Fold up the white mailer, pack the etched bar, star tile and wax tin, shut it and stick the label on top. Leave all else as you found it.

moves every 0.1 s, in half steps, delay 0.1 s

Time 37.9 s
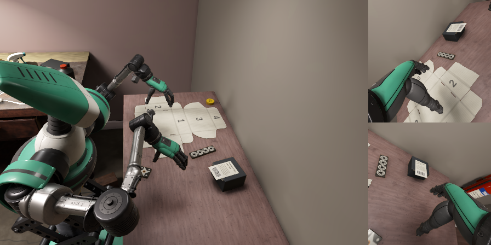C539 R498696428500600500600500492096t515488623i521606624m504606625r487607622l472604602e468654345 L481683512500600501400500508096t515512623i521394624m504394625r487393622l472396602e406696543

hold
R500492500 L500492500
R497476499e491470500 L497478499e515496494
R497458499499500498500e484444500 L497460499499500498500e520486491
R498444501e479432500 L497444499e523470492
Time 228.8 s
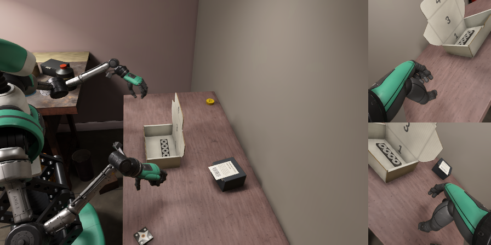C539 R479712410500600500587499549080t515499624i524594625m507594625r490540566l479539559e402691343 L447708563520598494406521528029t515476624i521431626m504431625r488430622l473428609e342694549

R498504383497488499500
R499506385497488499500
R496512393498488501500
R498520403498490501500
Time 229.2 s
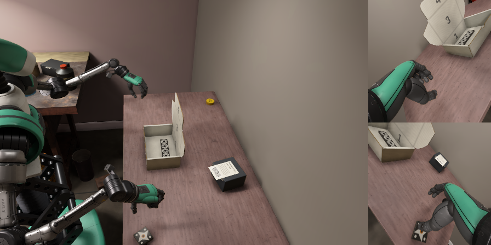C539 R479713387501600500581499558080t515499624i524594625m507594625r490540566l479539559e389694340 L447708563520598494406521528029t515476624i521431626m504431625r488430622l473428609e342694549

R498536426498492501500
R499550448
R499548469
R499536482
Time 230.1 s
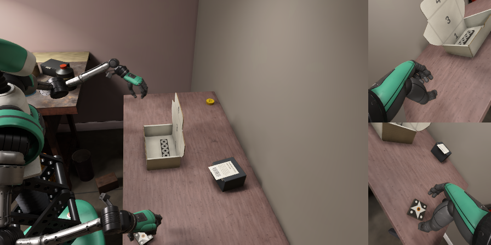C539 R479724372500600500579500562080t515499624i524594625m507594625r490540566l479539559e381697341 L447708563520598494406521528029t515476624i521431626m504431625r488430622l473428609e342694549

R499526503500496500500
R496540502500494500500
R496544502500494500500
R496542502
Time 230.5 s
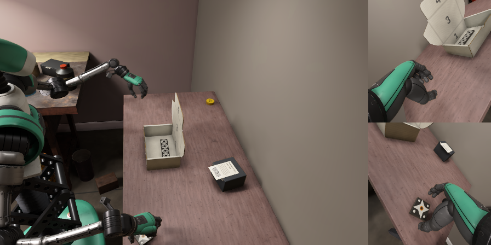C539 R478730372500600500577500564080t515499624i524594625m507594625r490540566l479539559e380698341 L447708563520598494406521528029t515476624i521431626m504431625r488430622l473428609e342694549

R499534503
R501526502
R500520500
hold
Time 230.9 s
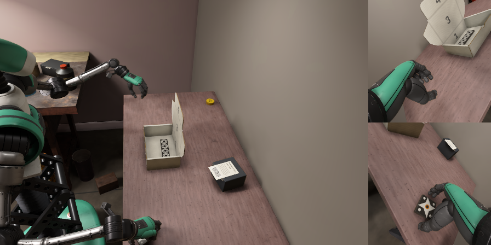C539 R478737373500600500576500565080t515499624i524594625m507594625r490540566l479539559e379700343 L447708563520598494406521528029t515476624i521431626m504431625r488430622l473428609e342694549

hold
Rm499501501
hold
Rt501504500i500497500m499497501
Rt501510500i500491500m500491500
Rt501514500i500487500m500488500
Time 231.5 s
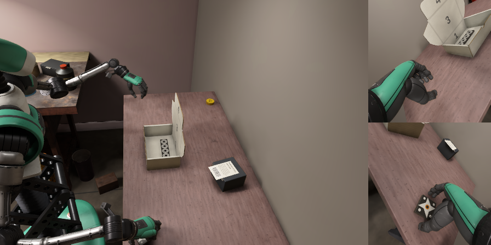C539 R478737373501600500576500565078t514500624i524593625m507593625r490540566l479539559e379700343 L447708563520598494406521528029t515476624i521431626m504431625r488430622l473428609e342694549

Rt500515500i500488500m500488500
Rt500514500i500488500m500488500
Rt500513500i500488500m500488500
Rt500513500i500501500m500489500
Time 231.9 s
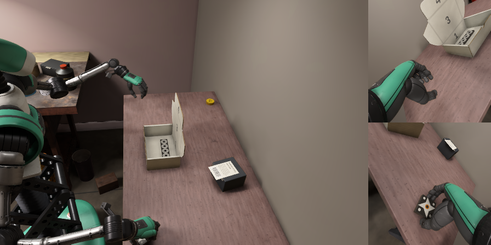C539 R478737373500600499576500565054t515510624i524579625m507579625r490540566l479539559e379700343 L447708563520598494406521528029t515476624i521431626m504431625r488430622l473428609e342694549

Rt500501500i500499500m500501500
Rt501508500i499497500m499499500r500500499
Rt501514499i499492499m499495499r500500497l500500497
Rt501519498i499491498m500492498
Rr500500497l501500497
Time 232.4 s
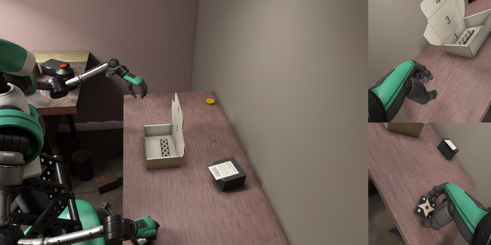C539 R478736373500600499576500565050t515511624i524576625m506577625r490540564l479539558e379700343 L447708563520598494406521528029t515476624i521431626m504431625r488430622l473428609e342694549

Rt502520498i499491499m500491498r500500497l501501498
Rl501501498
Rr500500497l500500498
Rm500492498l500500498
Rr500501497l500500498
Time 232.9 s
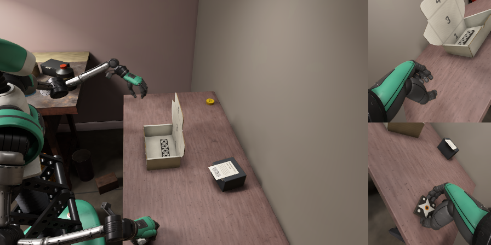C539 R478737373500600499576500565049t515512624i524576625m506576625r490540560l479540554e380700343 L447708563520598494406521528029t515476624i521431626m504431625r488430622l473428609e342694549

hold
Rt501520498l500501498
Rr499501498
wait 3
R499506498
R499498498r500502500l500501500
R499484498
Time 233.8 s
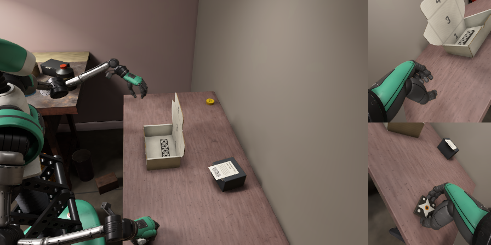C539 R478736373500600499576501565049t515512624i524576625m507576625r490542556l478541551e380700343 L447708563520598494406521528029t515476624i521431626m504431625r488430622l473428609e342694549

R500470500
R500464500
R498470501
R500482500
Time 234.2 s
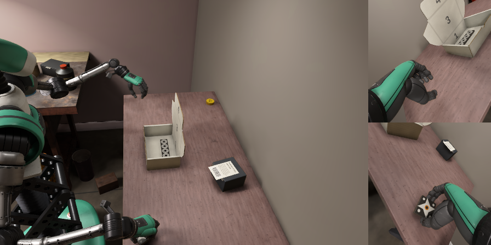C539 R478732372500600500576500565049t515512625i524576626m507576625r490543556l478542551e380699342 L447708563520598494406521528029t515476624i521431626m504431625r488430622l473428609e342694549

hold
hold
hold
R498478501
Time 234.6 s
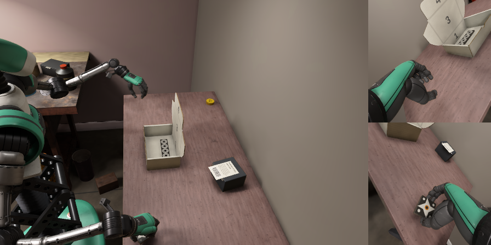C539 R478731372500600500576500565049t515512625i524576626m507576625r490543556l478542551e380699342 L447708563520598494406521528029t515476624i521431626m504431625r488430622l473428609e342694549

R499458503502498499500
R501436511502496499500
R502428524502494499500
R502438554504488498500
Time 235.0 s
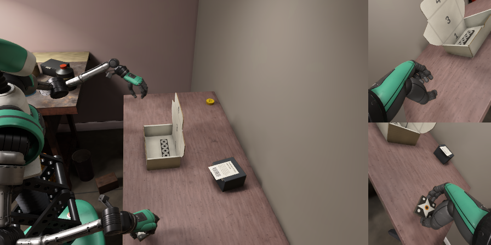C539 R478724373500600500575499566049t515512625i524576626m507576625r490543556l478542551e382697341 L447708563520598494406521528029t515476624i521431626m504431625r488430622l473428609e342694549

R501460581507480496500
R502478601508474493500
R503488610510472493500
R502490613511472494500
